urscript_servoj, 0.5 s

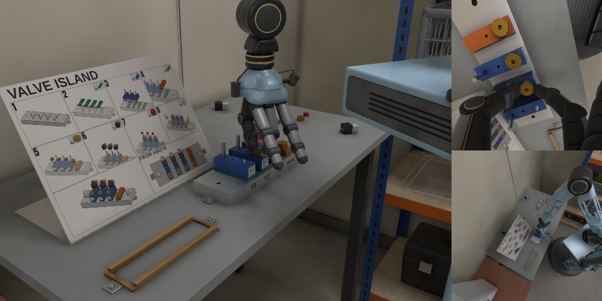R joints -21 34 20 137 -46 16 -100, 397 272 88, 0 -1 -100, -100 -6 0, 22, tips 0 -23 176, 30 122 159, 0 22 178, -30 125 157. Torso joints 549. Base. Camera -406 702 460, 84 -37 -39, -40 -91 -1
servoj([-0.3720, 0.5915, 0.3461, 2.3861, -0.8046, 0.2764, -1.7510])
rq_move(219)
set_thumb([0.000, -0.023, 0.176])
set_index([0.030, 0.122, 0.159])
set_middle([0.000, 0.022, 0.178])
set_ring([-0.030, 0.125, 0.157])
set_torso([0.549])
set_base([0.000, 0.000, 0.0000])

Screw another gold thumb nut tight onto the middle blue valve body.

servoj([-0.4368, 0.5831, 0.2658, 2.3856, -0.6487, 0.2400, -1.4781])
rq_move(253)
set_thumb([0.000, 0.007, 0.161])
set_index([0.030, 0.111, 0.168])
set_middle([0.000, -0.022, 0.153])
set_ring([-0.030, 0.113, 0.166])
set_base([0.000, 0.000, -0.0004])
